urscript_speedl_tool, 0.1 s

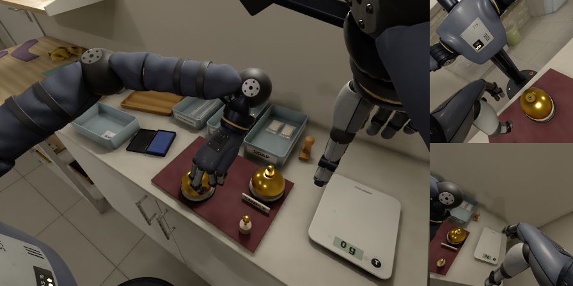R 149 204 184, 0 100 0, 71 0 70, 96, tips 15 -12 123, 21 106 124, 4 106 125, -13 107 122, -28 104 102. L -29 424 304, -1 100 0, 72 1 70, 52, tips 15 -13 124, 24 -80 125, 6 -80 125, -10 -40 66, -21 -39 60. Camera 1409, -4 72 70, 100 5 0

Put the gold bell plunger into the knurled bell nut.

speedl(in_tool([0.000, 0.000, 0.000, 0.00, 0.00, 0.00]), a=5) # right
rq_move(0) # right
set_thumb([0.000, 0.000, 0.000]) # right
set_index([0.000, 0.000, 0.000]) # right
set_middle([0.000, 0.000, 0.000]) # right
set_ring([0.000, 0.000, 0.000]) # right
set_little([0.000, 0.000, 0.000]) # right
speedl(in_tool([-0.209, -0.040, 0.025, 0.02, 0.00, -1.24]), a=5) # left
rq_move(117) # left
set_thumb([0.000, 0.000, 0.000]) # left
set_index([0.000, 0.000, 0.000]) # left
set_middle([0.000, 0.000, 0.000]) # left
set_ring([0.000, 0.000, 0.000]) # left
set_little([0.000, 0.000, 0.000]) # left
